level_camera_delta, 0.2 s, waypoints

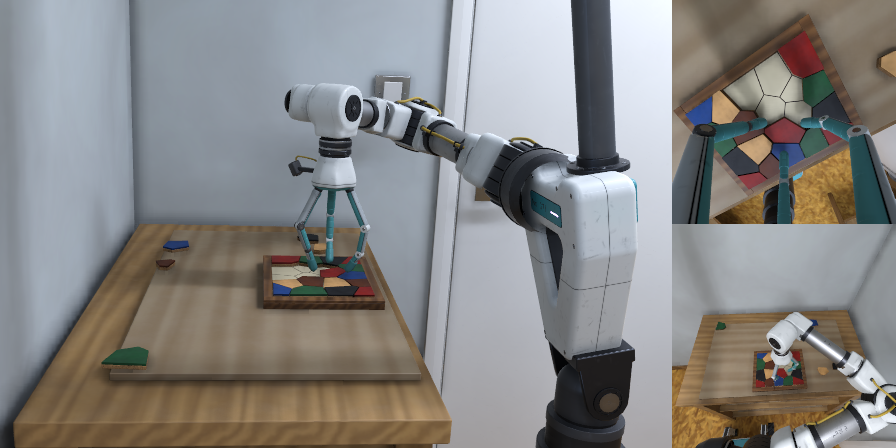R 8 422 1337, 0 100 0, 84 0 55, 59, tips 0 -36 199, 31 18 200, -31 18 200. Base. Camera 476, 1 25 97, 100 -4 0

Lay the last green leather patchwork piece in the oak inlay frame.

R488481484501504500503t500498500i501501500m499501500 B500500500
